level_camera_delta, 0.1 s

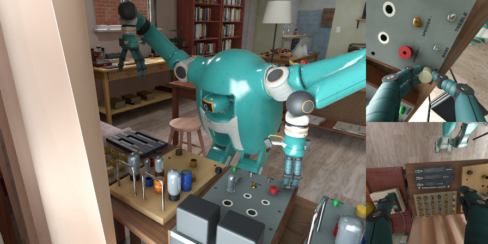R -218 199 1118, 0 100 0, 75 0 -66, 126, tips 0 -75 146, 12 74 147, -12 74 147. L 315 440 664, -2 100 -7, 23 7 97, 14, tips 0 15 144, 12 -15 146, -12 -16 146. Base. Camera 520, 0 36 93, 100 -1 0

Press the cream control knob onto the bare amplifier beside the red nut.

L500506500500500500487t500470484i500526487m500527487
